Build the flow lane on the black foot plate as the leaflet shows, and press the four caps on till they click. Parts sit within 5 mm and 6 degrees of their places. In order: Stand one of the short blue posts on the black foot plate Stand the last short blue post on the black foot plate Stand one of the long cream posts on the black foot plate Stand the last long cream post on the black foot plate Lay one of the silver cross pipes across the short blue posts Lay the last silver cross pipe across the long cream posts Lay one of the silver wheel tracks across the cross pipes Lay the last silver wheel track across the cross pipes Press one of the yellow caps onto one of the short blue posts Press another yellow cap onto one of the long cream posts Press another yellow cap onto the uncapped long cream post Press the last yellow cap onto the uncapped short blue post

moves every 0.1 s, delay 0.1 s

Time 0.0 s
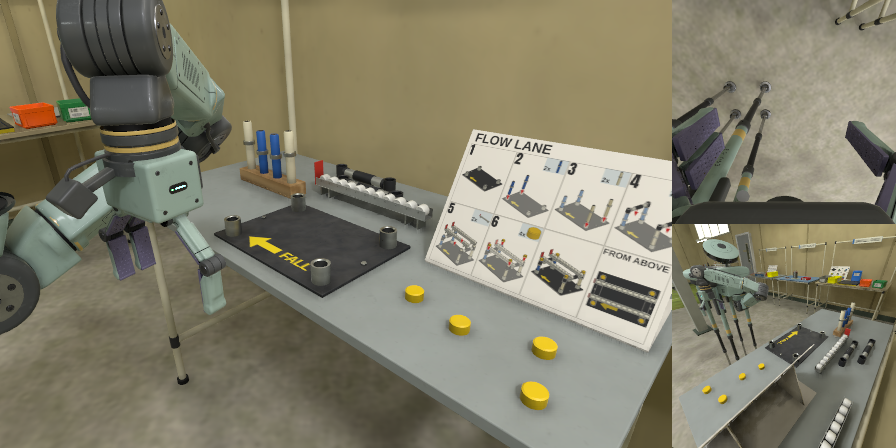C525 R456564350500600500582500442120e442539432

hold
R500497500
R500490500e500491500
R500482500e500482500
R500478500e500478500
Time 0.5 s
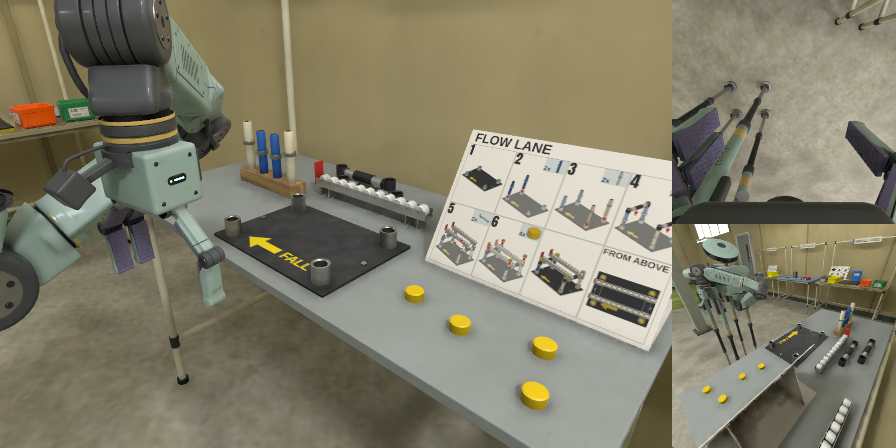C525 R456560350500600500581500442120e442535432

R500481500e500480500
R500486500e500484501
R500493500
R500499500
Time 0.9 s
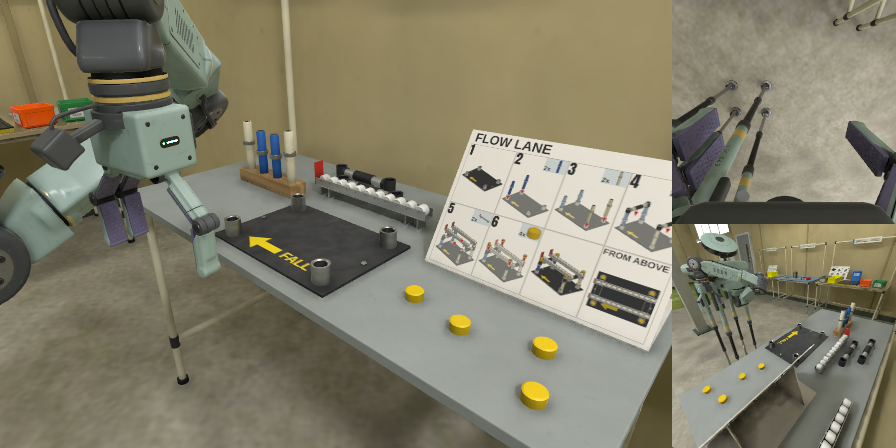C525 R456554350500600500582500442120e442529432

hold
hold
hold
B502502499
B506506498
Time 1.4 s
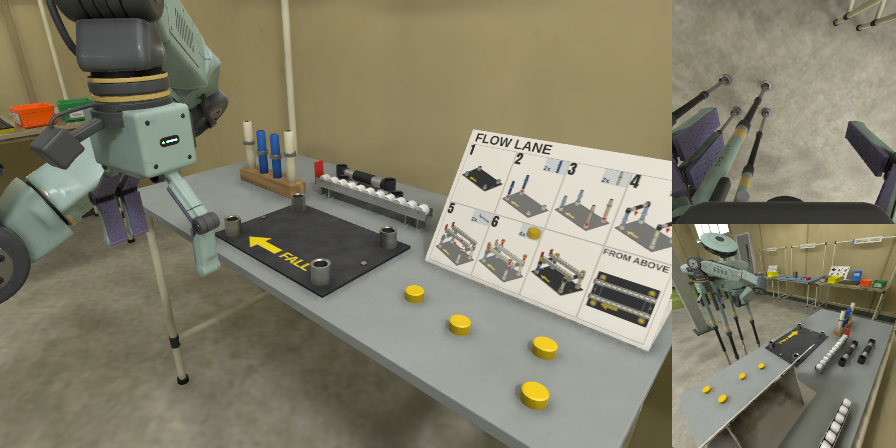C525 R456554350500600500581500442120e442529432

B512511496
B518517494
B525523492
B530528490
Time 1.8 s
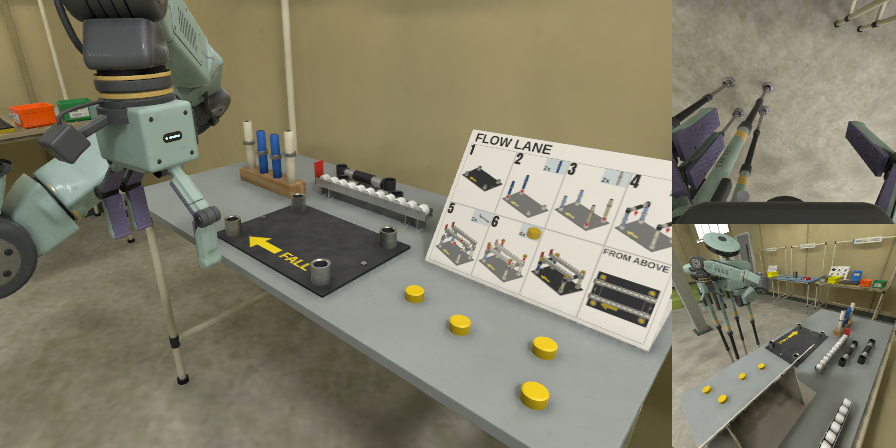C525 R455554357500600500581500441120e442529440

B534532488
B538535487
B541538487
B543540486
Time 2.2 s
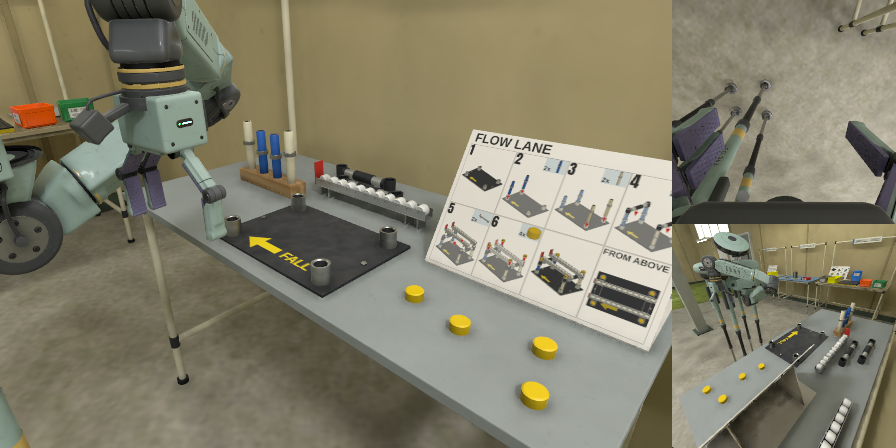C525 R454554371500600500579500438120e443529453

B543540485
B545541484
B544541485
B543540486
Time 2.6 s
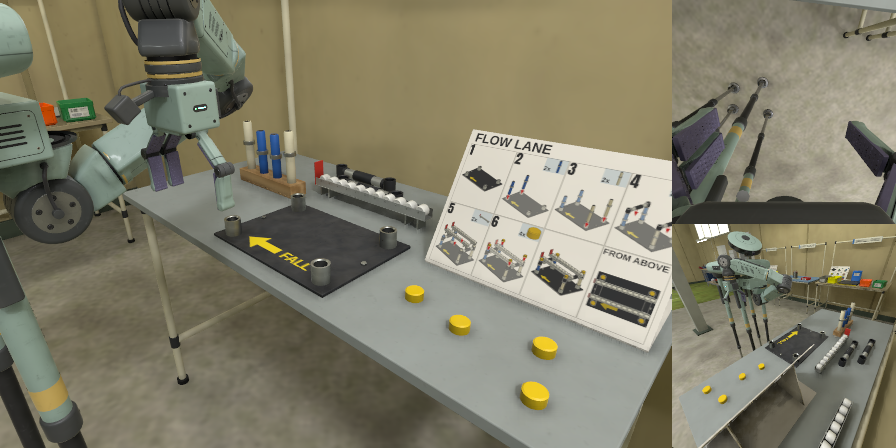C525 R452554395500600500576500435120e446529480

B541538486
B537534487
B534532489
B529527491
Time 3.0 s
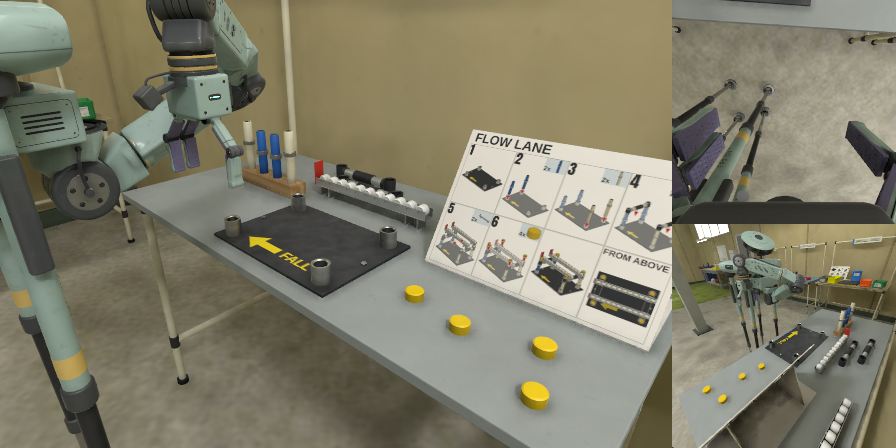C525 R452554412500600500573500432120e448529495

B524522492
B518517493
B512512495
B506506498
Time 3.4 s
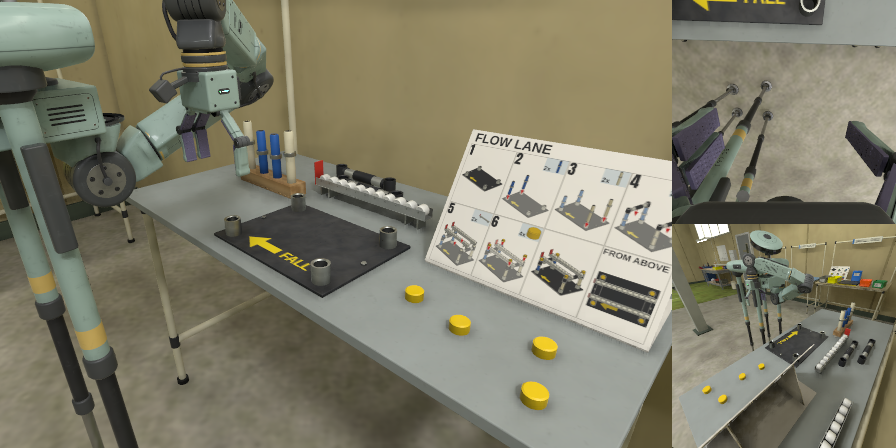C525 R452554424500600500571500430120e451529507

hold
hold
hold
hold
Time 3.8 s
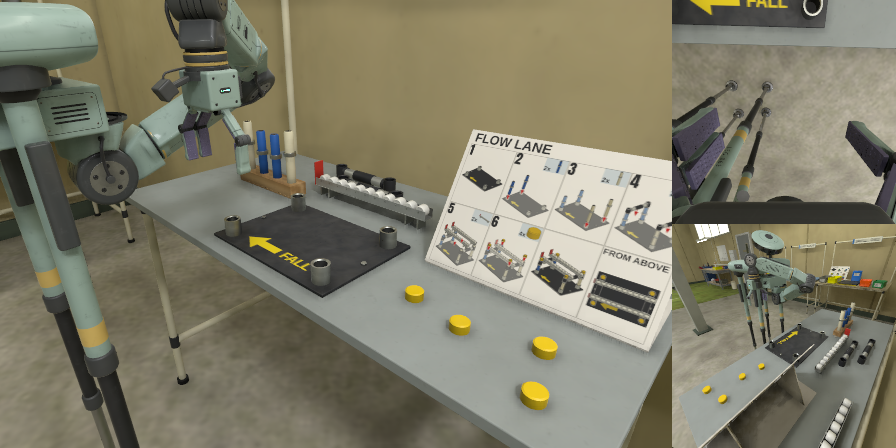C525 R452554426500600500571500430120e451529509

hold
R500500502500500500460
R500501512500502500460
R501501524500505500460e487504522
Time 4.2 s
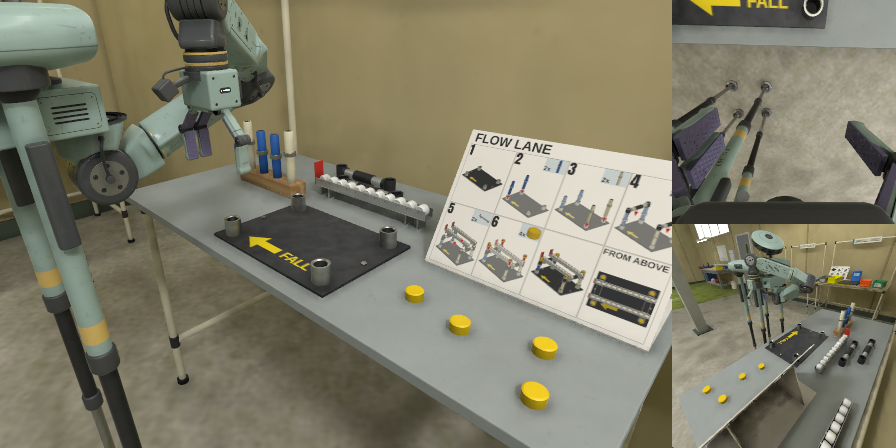C525 R452554428500600500570500429114e450530510

R502502538500507500460e476505535
R501502549500509500460e464504544
R501503555500511500460e453503548
R501502555500511500465e446499544
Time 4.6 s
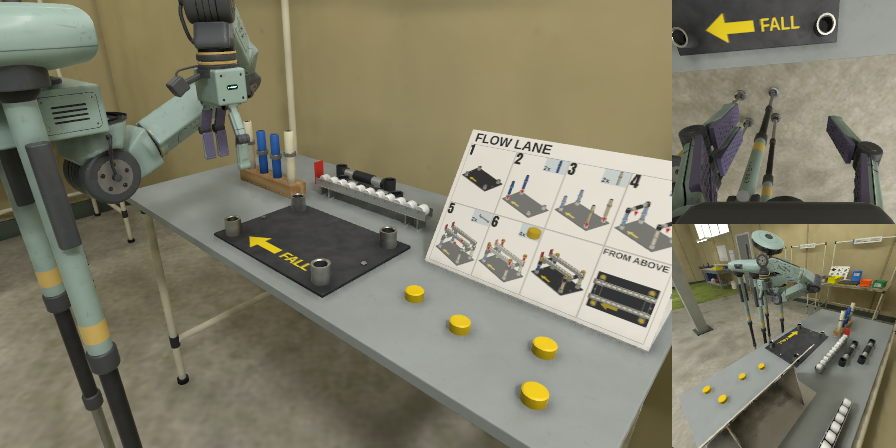C525 R452555447500600499560499420080e435532528

R501502554501510501500e444498537
R502503556501511501500e442499532
R502503556501511500500e442500526
R502502554501510500500e443499520
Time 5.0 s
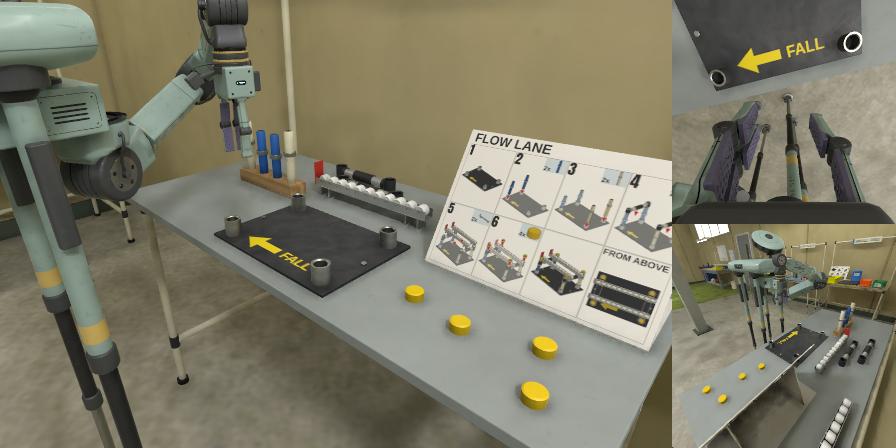C525 R453556471500600499547499412054e410532542

R501502555501510500500e443498515
R502503555501511500500e448499510
R502503555501511500500e455501507
R502503554501510500500e459498502
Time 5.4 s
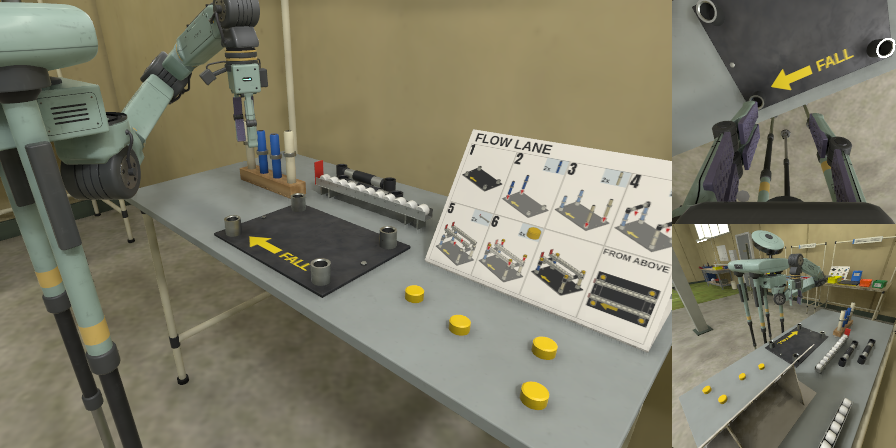C525 R453558495500600499532499405054e388533547

R502502555501510500500e463497500
R502502556501511500500e467498499
R503503555501511500500e473496497
R503503555501510499500e480499498
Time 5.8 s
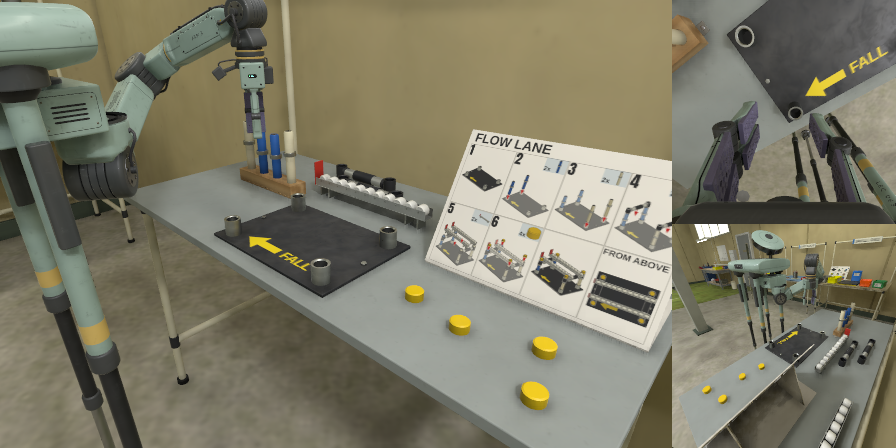C525 R453559516500600499518499402054e376532546

R502502555501510499500e487505501
R502503556501511500500e490500499
R503503556501511500500e495500499
R503503555501510500500e500503501
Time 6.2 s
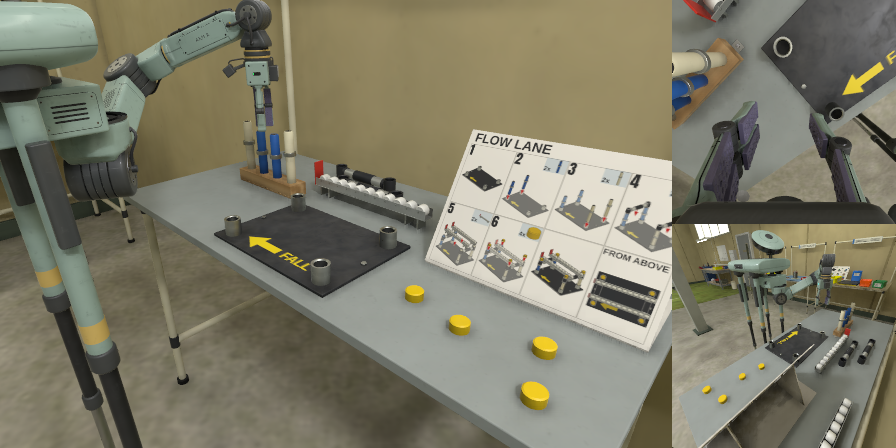C525 R453560539500600499502499400054e370533546

R503503556501510500500e501498499
R503503556501511500500e505497499
R502502556502511499500e510502502
R503503555502510499500e514506504
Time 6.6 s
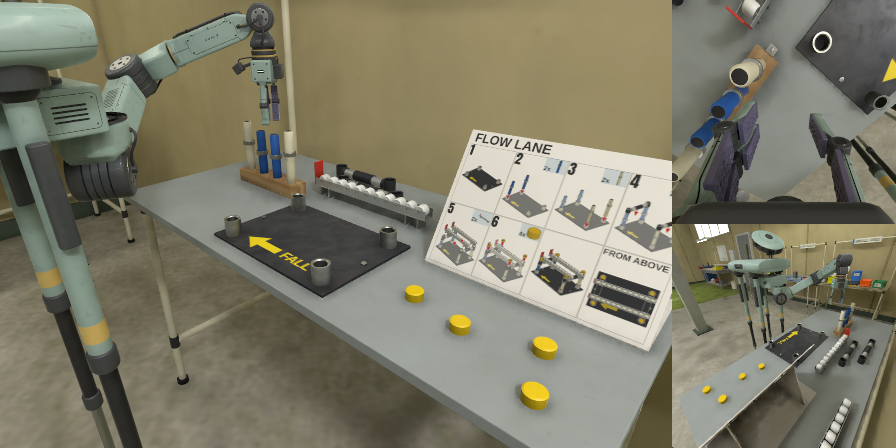C525 R453561566500600499484499401054e372533546

R503505550501509500500e516506504
R503507542501508500500
R503510529501506500500
R502511516502503500500
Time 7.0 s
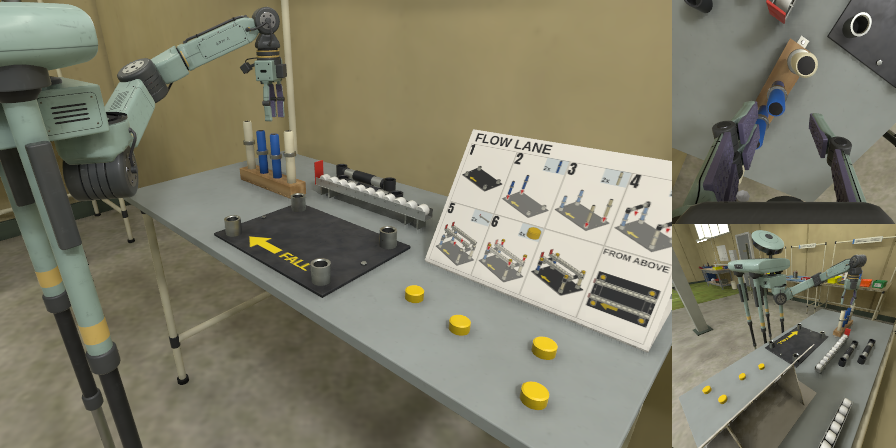C525 R453564584500600498473499404054e378536548

R502507507
R501502502501500500500
hold
hold
hold
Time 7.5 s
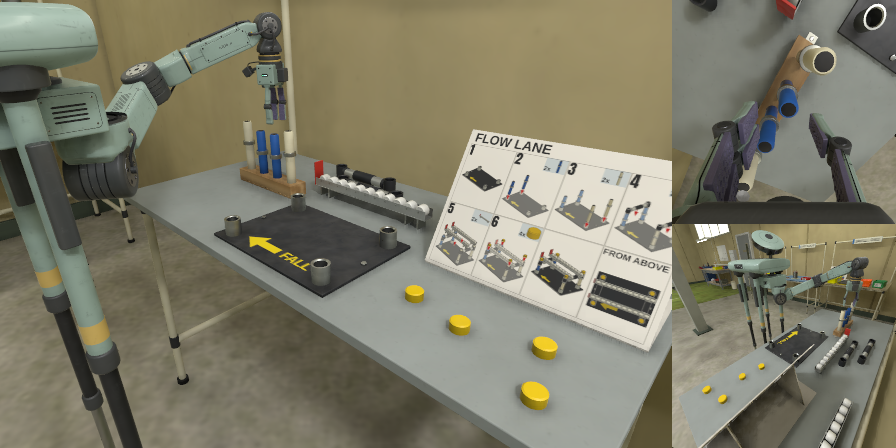C525 R453566586500600500472500404054e378537548

R500509498
R499518497
R498525497e488510502
R498527497e489505501
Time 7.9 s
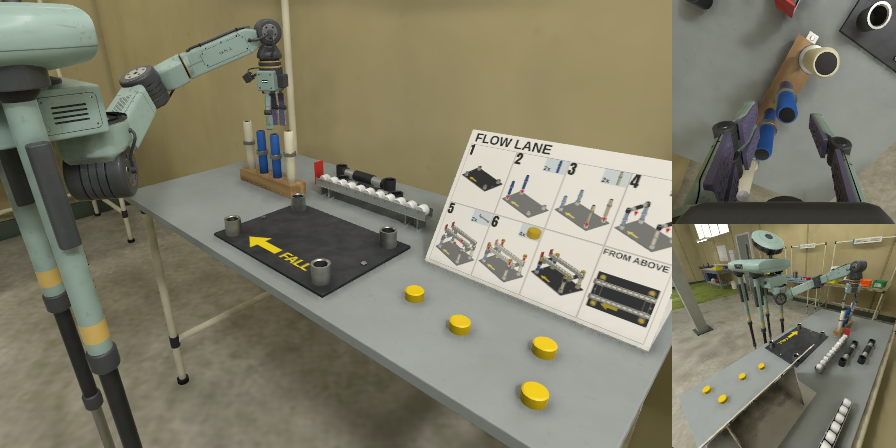C525 R453572585500600500472500404054e375540549

R499527498e489501499
R500525499e492503500
R500520500
R500515500
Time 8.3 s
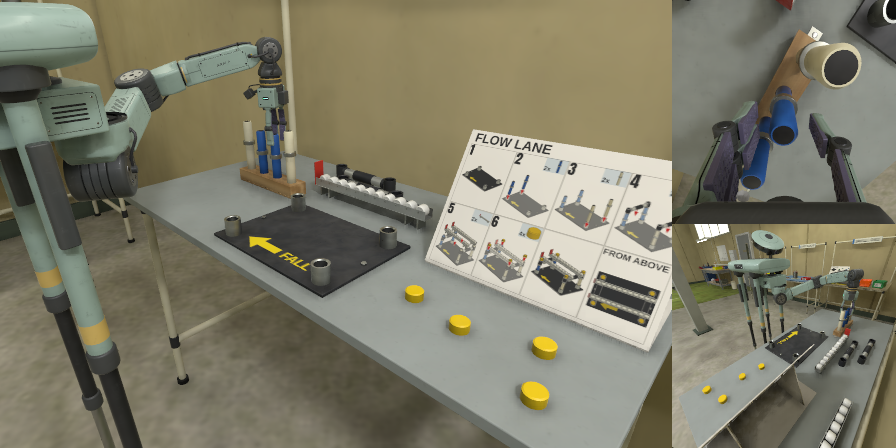C525 R453583584500600500472500404054e372542550

R500508500
hold
R500500500
hold
R500500500500500500460
R500500500500500500460
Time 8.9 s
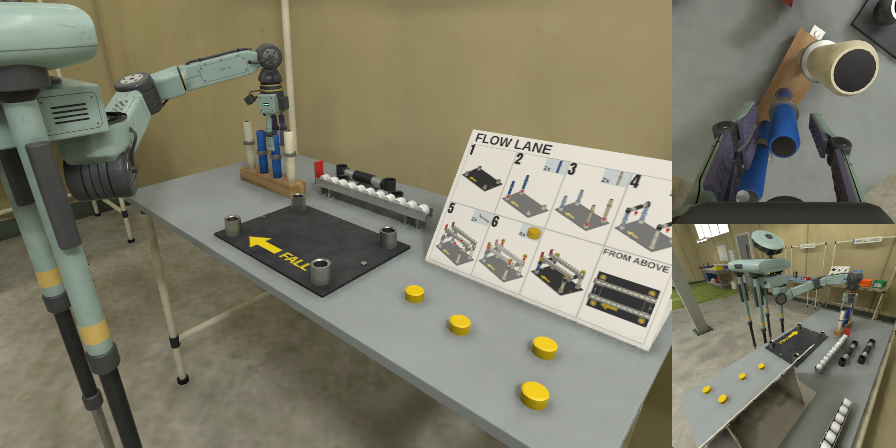C525 R453585584500600500472500404054e371543550

R500500500500500500460
R500500500500500500460
R500500500500500500460
hold
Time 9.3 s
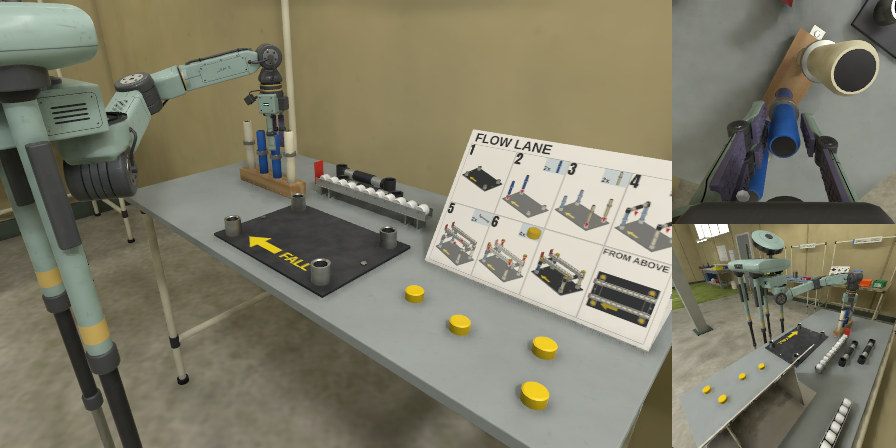C525 R453585584500600500472500404031e371543550

hold
hold
R500498500
R500488500
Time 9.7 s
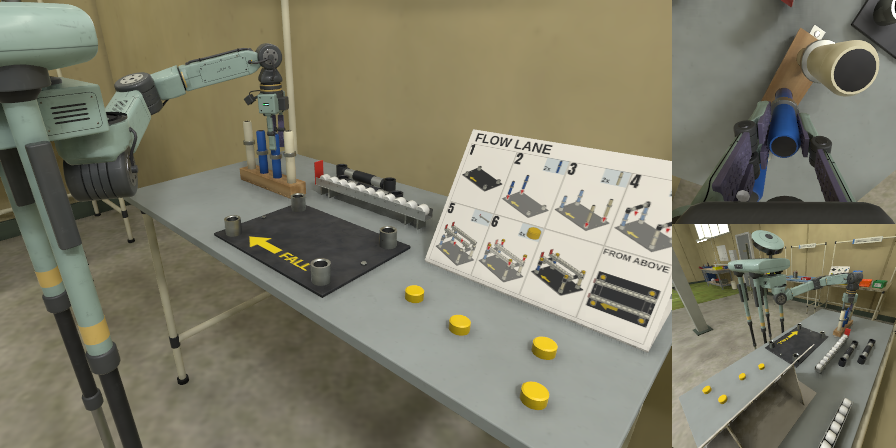C525 R453585584500600500472500404027e371543550

R500474500
R500459499e508479494
R499450496e508473491
R494451485e499475490
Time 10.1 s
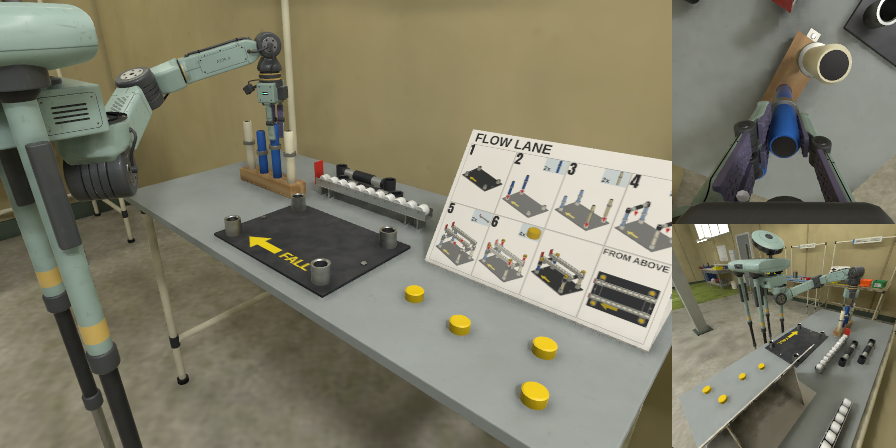C525 R453572584500600500472500404026e374536548

R489460472e489480490
R489482459e480490493
R495500451e480496495
R509510449e493498498
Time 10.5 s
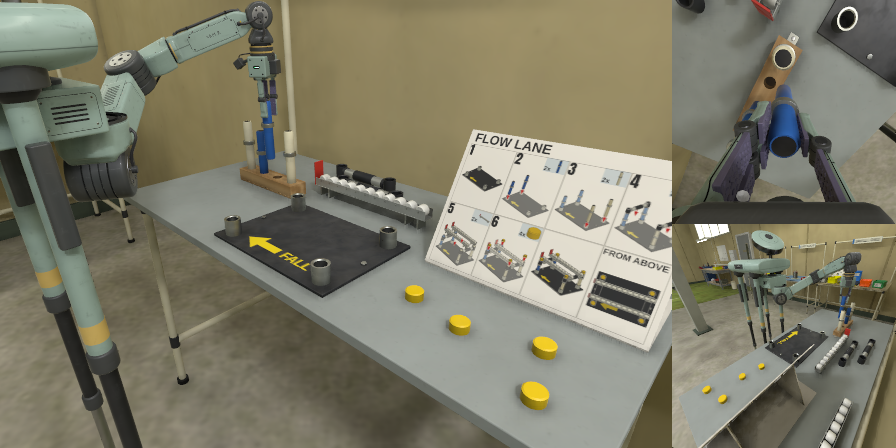C525 R449559573500600501472501404026e370530545

R522512452499500500500e509498501
R532512456e522498502
R537512459e529498502
R536511463e531498501
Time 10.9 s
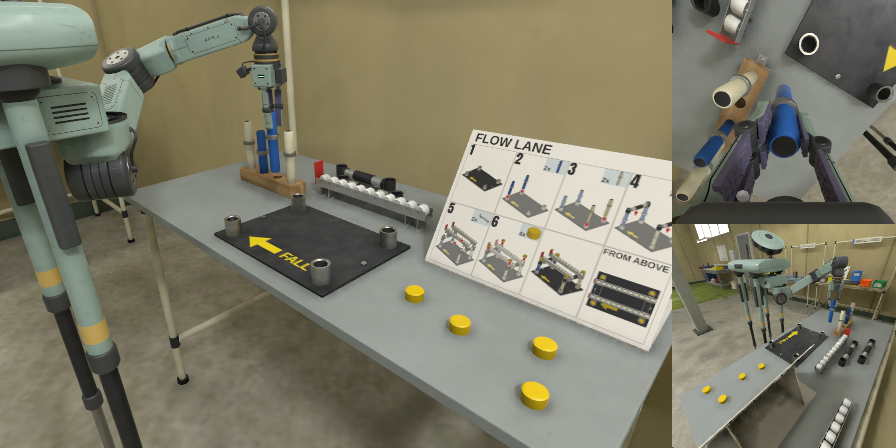C525 R460564550500600501472501404026e375529545

R531510469e527498500
R522510477e520500500
R514510486e512502501
R506506495
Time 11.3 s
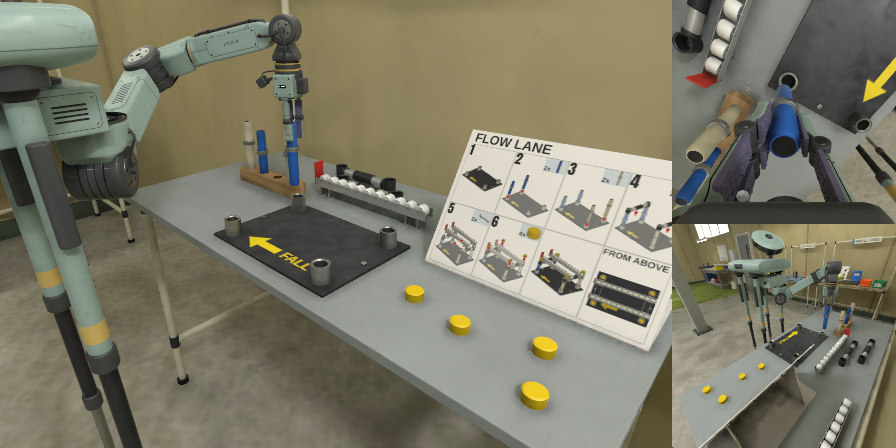C525 R472569539500600500472500404026e384528545

hold
hold
hold
R499499498
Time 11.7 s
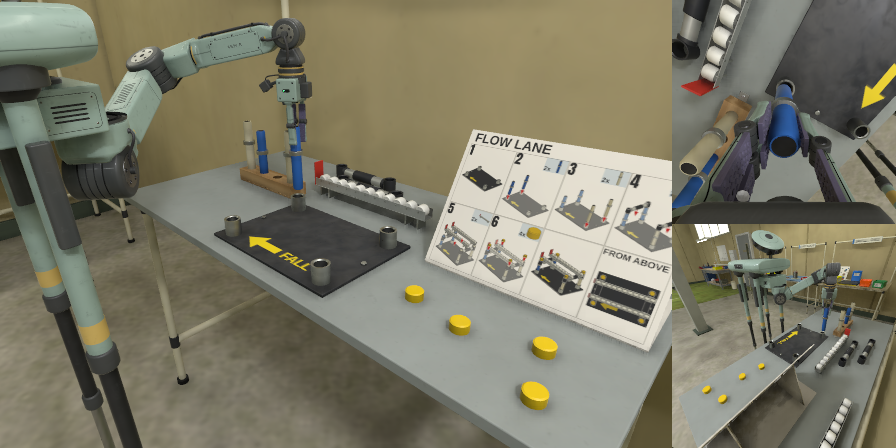C525 R473570538500600500472500404026e385529545

R498498496500499500500
hold
hold
hold
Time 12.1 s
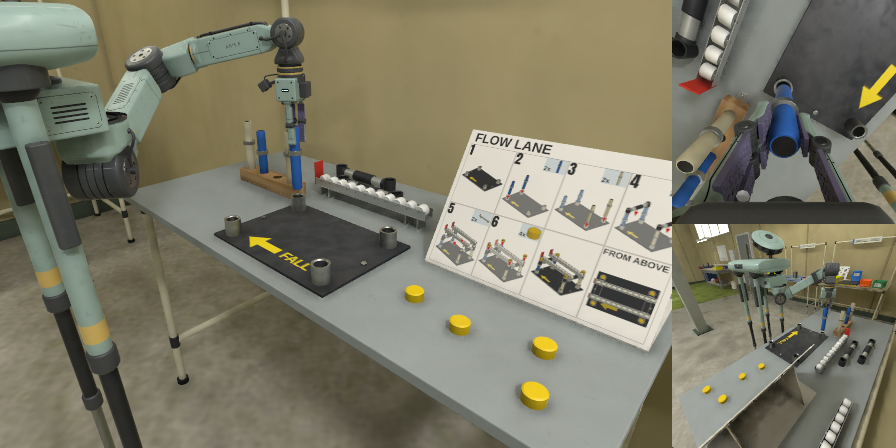C525 R472569537500600500473500404026e384528545

R500506500
R500512501
R500514501
R500512500
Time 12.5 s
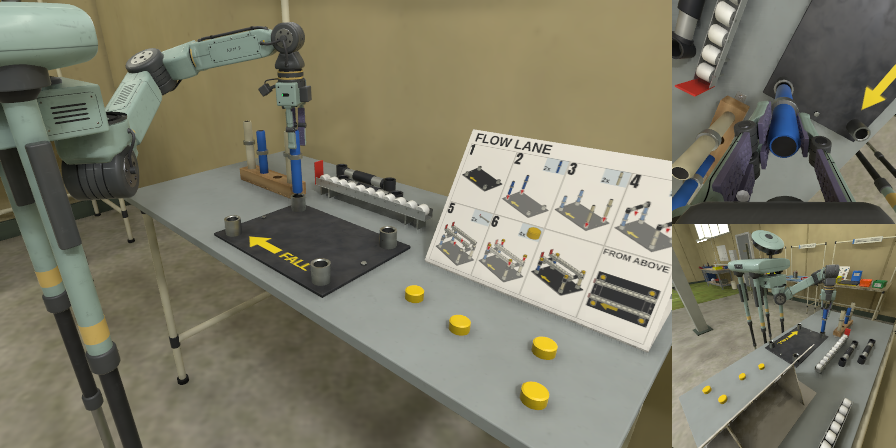C525 R472573537500600500473500404026e384530546

R500511500
R500512500e499503501
R500515500e499503501
R500517500
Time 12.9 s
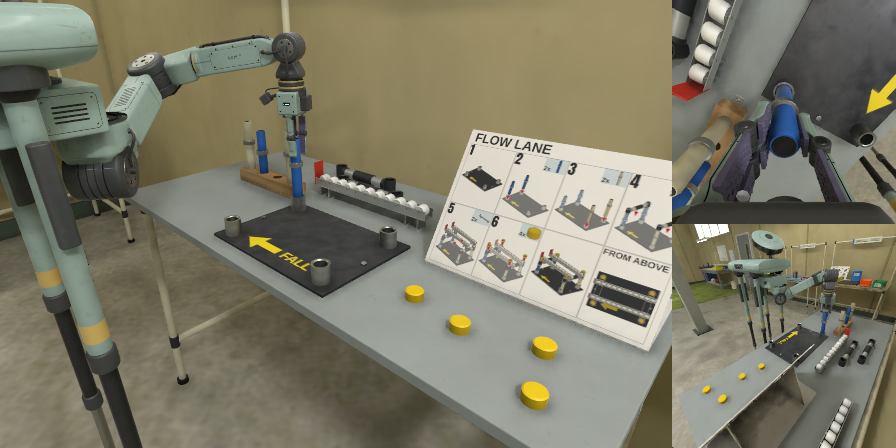C525 R472579537500600500473500404026e383532547

R500516500
R500514500
R500508500
hold
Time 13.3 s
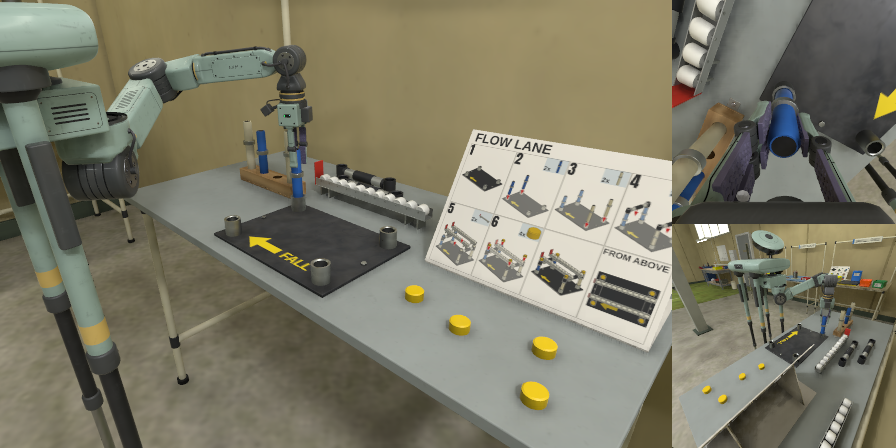C525 R472585537500600500473500404026e383535548

hold
R500501500500500501521
hold
hold
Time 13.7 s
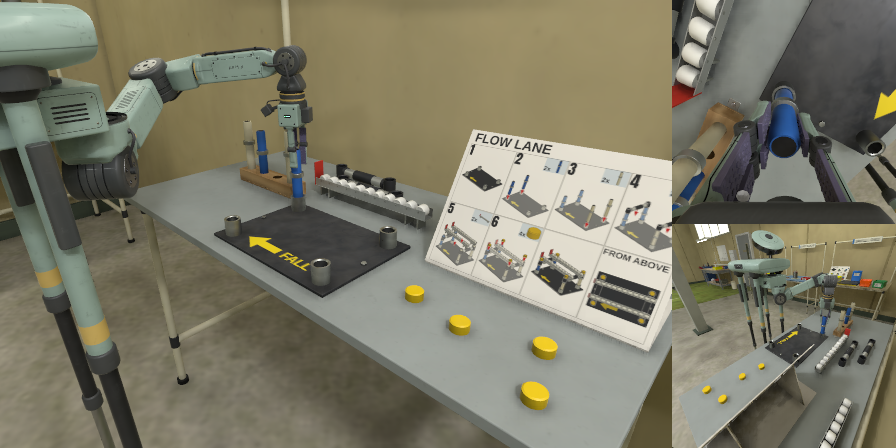C525 R472585537500600500473500404032e384535548

hold
hold
hold
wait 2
R500489500500500500506
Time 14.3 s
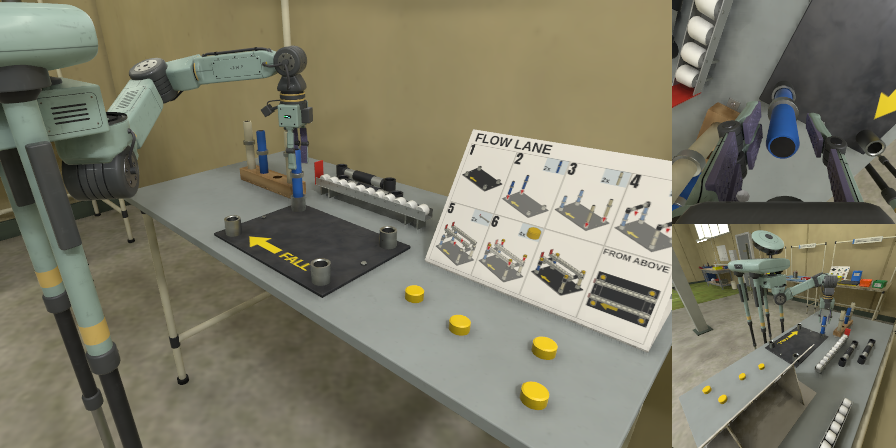C525 R472585537500600500473500404048e384535548

R499477501e499489496
R496465507500502500500e497485494
R493459515500504500500e495486494
R487464526500506500500e491492496
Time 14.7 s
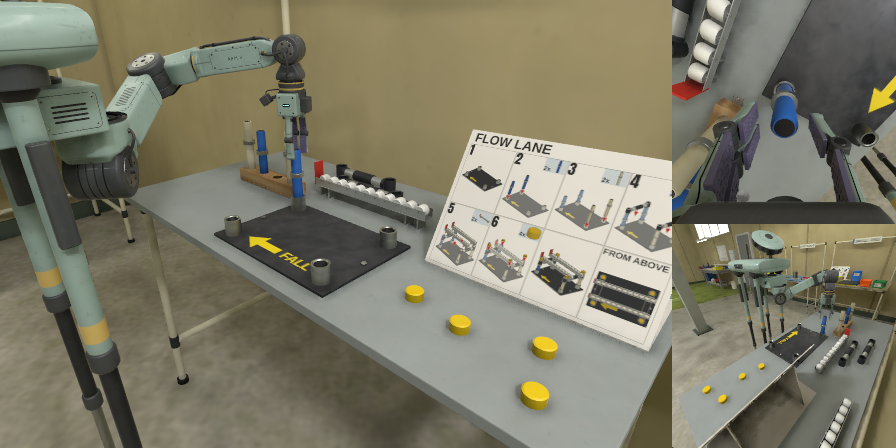C525 R471574539500600500471500404054e383530546

R482472536500509500500e487497498
R478479543500511500500e485501500
R476485546500511500500e487502501
R476489547500511501500e488505502
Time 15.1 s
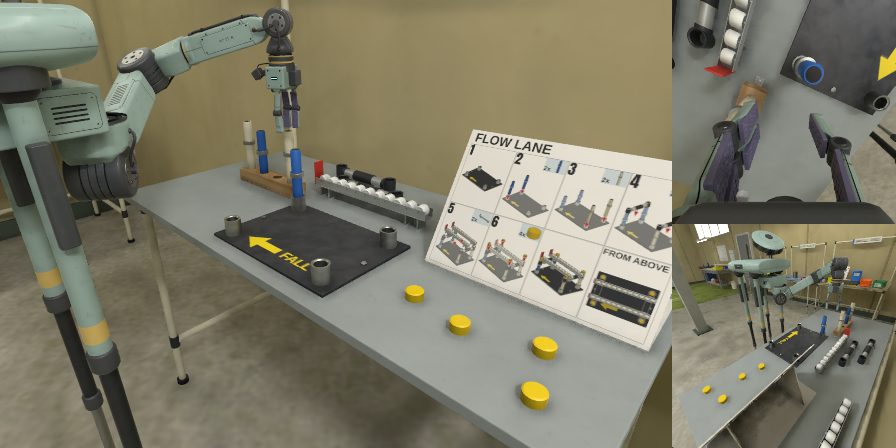C525 R463562555500600500458500409054e377530545

R477492546500511501500e491506502
R476496547501511500500e492506502
R476499547501512500500e493506502
R476502547501512500500e496507503
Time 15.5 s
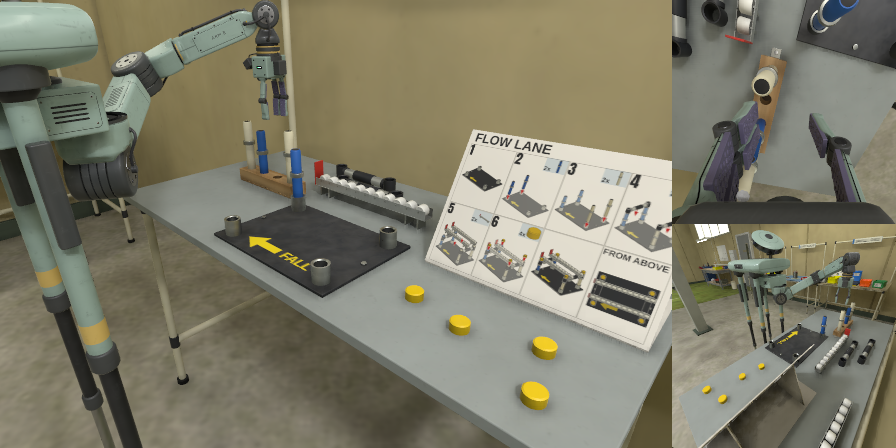C525 R452559575500600499444500417054e373532546

R477504546501511501500e498506502
R479507541501509501500e500506502
R482509536501508500500e499506502
R489511524501506500500
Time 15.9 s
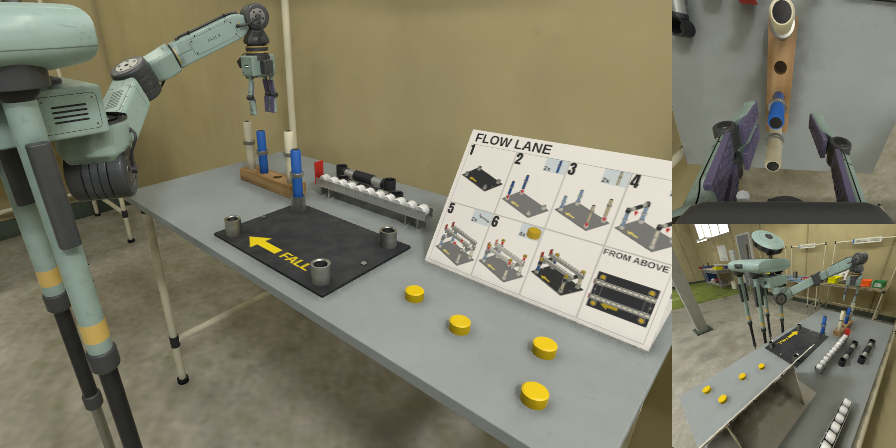C525 R442561593500600499432499427054e373535547

R494512513
R498508505501501500500
hold
hold
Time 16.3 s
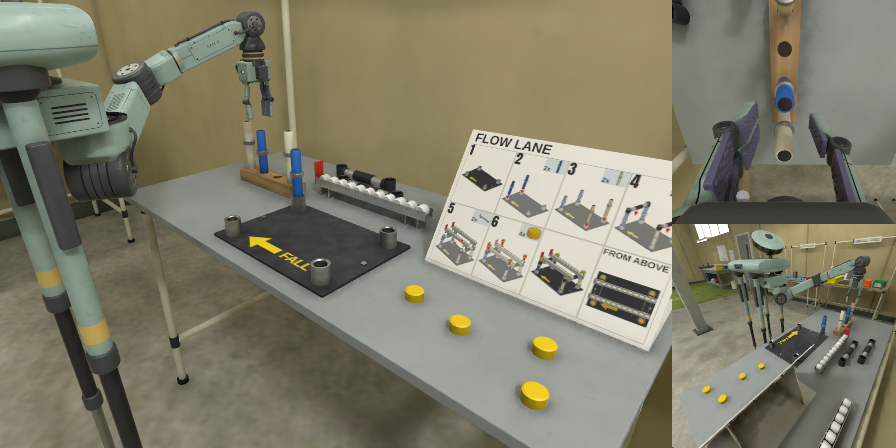C525 R439565598500600500428500430054e372537548

hold
R501509499
R501518498
R501526498e492511503
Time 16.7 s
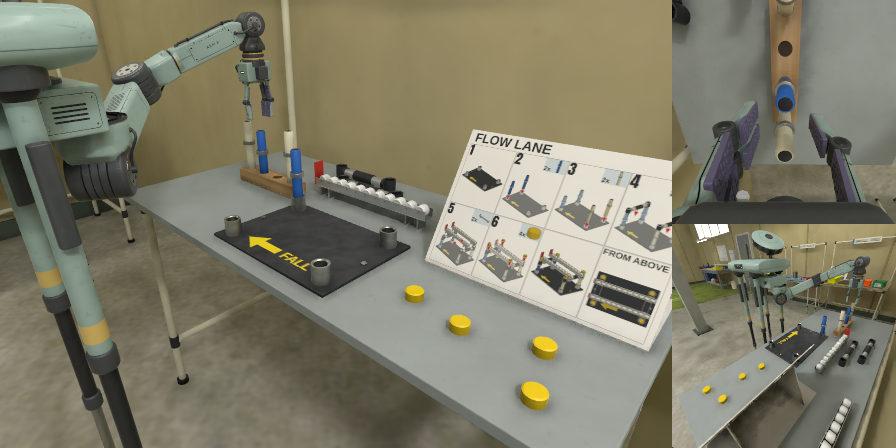C525 R440567598500600500429500430054e371539548

R501527498e491506501
R501527498e490502499
R500525499e492504500
R500520500
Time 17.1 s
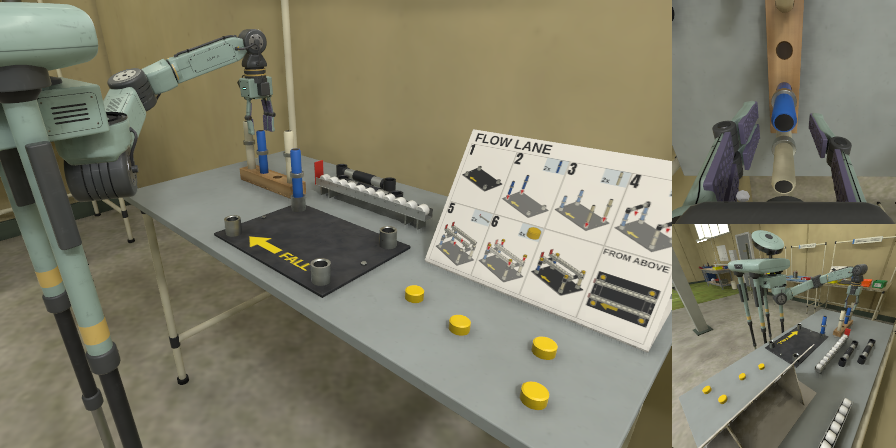C525 R440577597500600500429500430054e368541548

R499515501
R500508500500501500500
R500502500
hold
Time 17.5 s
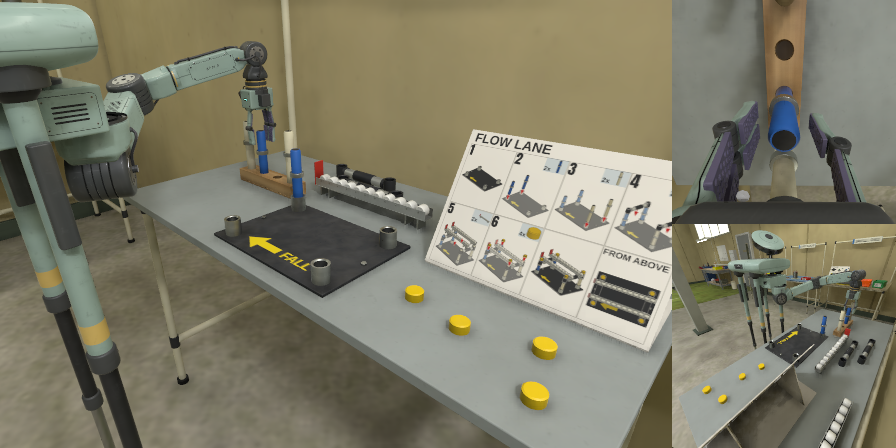C525 R440584597500600500428500430054e366544549

hold
R500500500500500500460
R500500500500500500460
R500500500500500500460
R500500500500500500460
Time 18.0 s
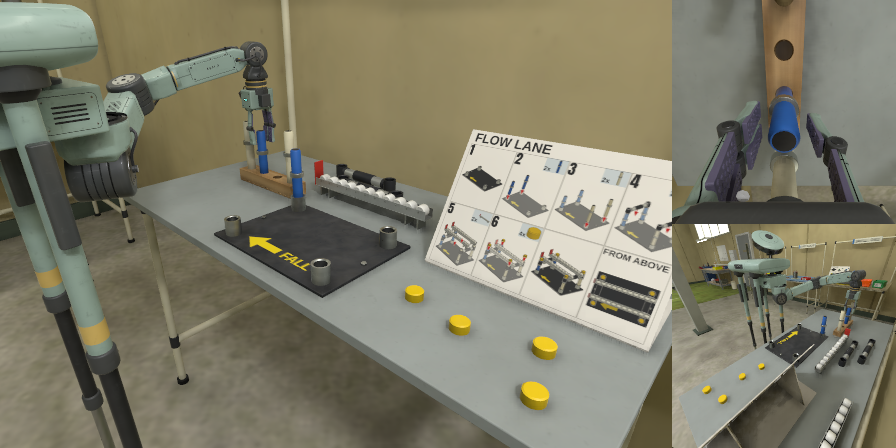C525 R440584597500600500428500431041e366544549

R500500500500500500460
hold
hold
hold
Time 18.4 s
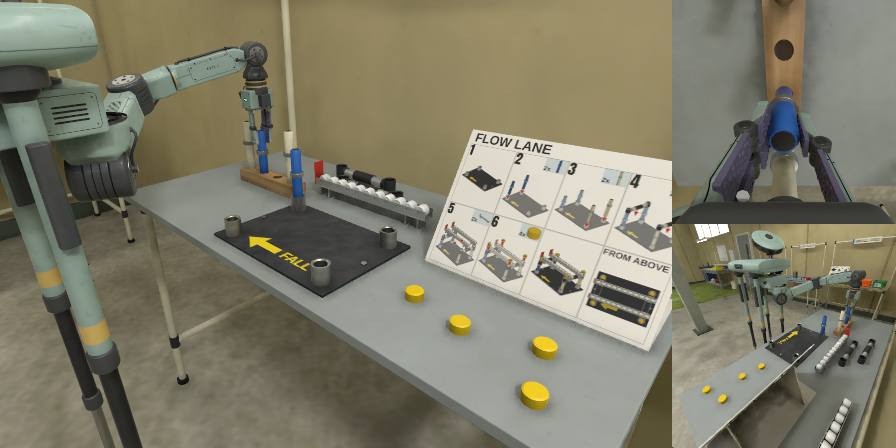C525 R440584597500600500428500431027e366544549

hold
hold
R500493500
R500482500
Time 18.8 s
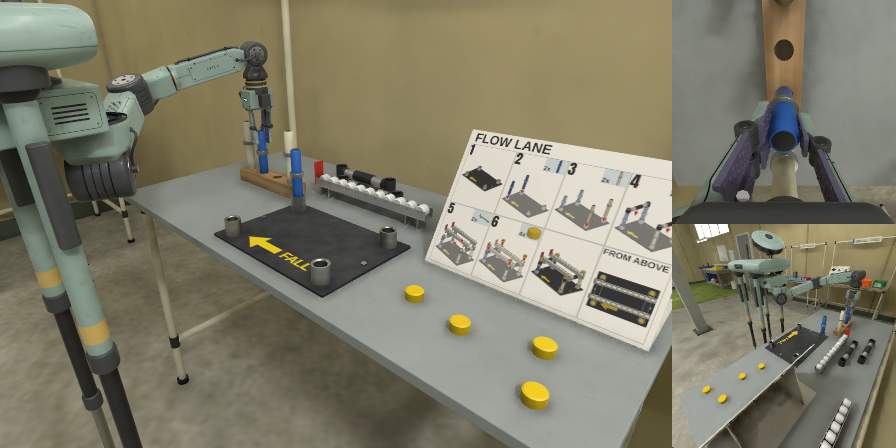C525 R440584597500600500428500431026e366544549

R500467500e508482496
R500453499e512475494
R499455487e505477493
R498470467e488484492
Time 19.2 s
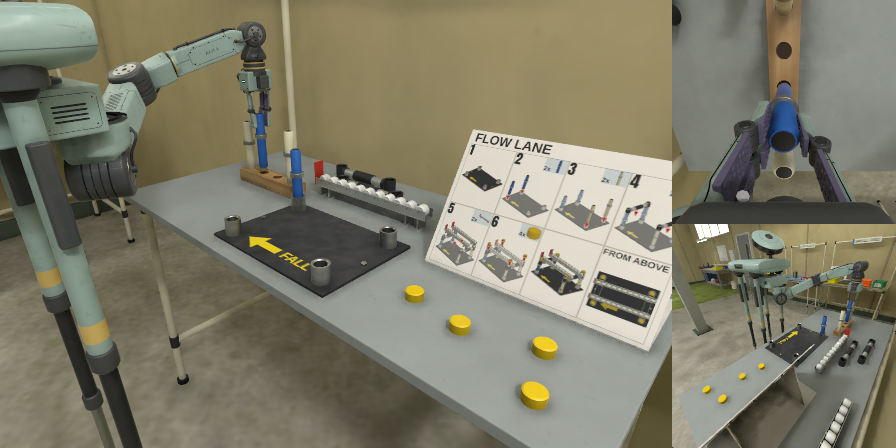C525 R440566595500600500428500431026e369535547

R496487452e476490491
R495496445e474494492
R495501444e476497493
R495502443e478497493
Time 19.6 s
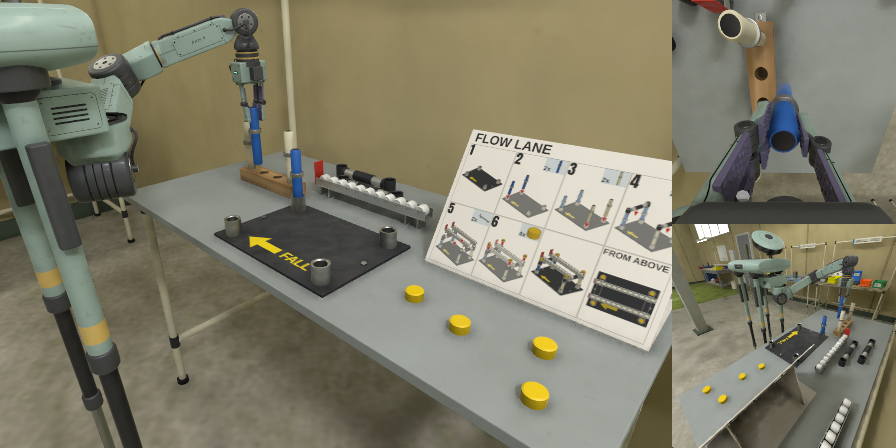C525 R439563573500600501428501431026e358532543

R495503443e482497493
R496503443e485496493
R496503443e487495492
R495503443e490493492
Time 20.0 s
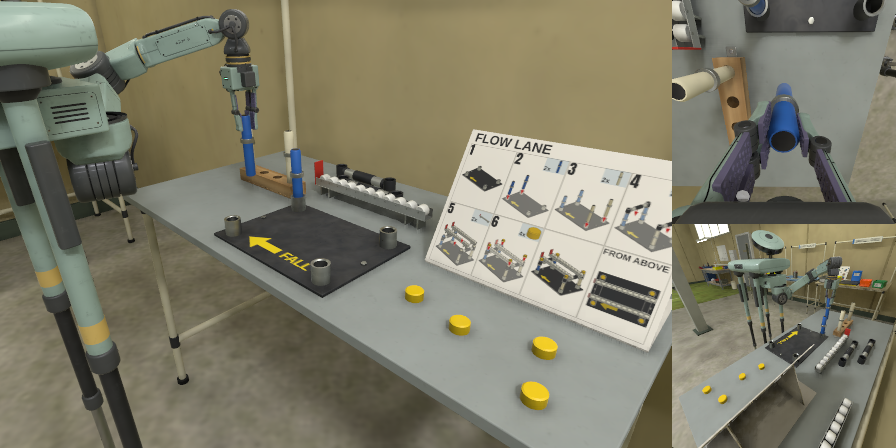C525 R437564549500600501428501431026e351530539

R495503443e493493493
R496502444e496492494
R496503442e498490494
R495503443e505497500
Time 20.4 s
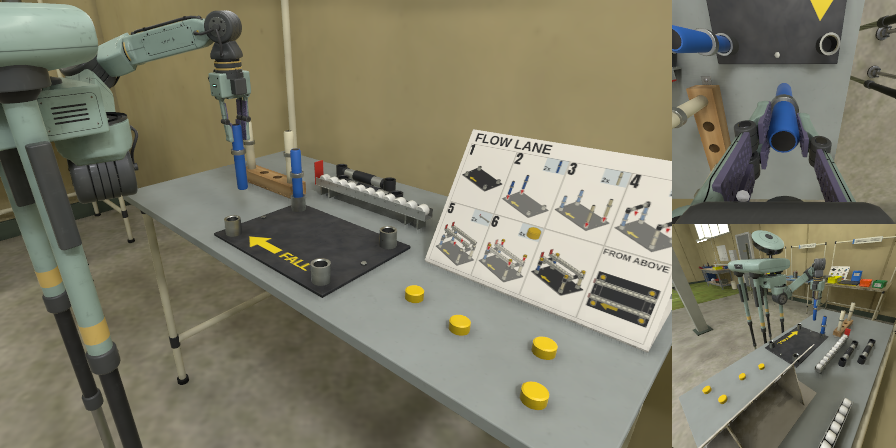C525 R436565524500600501428501431026e349526536

R496503446499499500500e511503506
R496503451e513502506
R497504461e516505509
R498507475e514509510
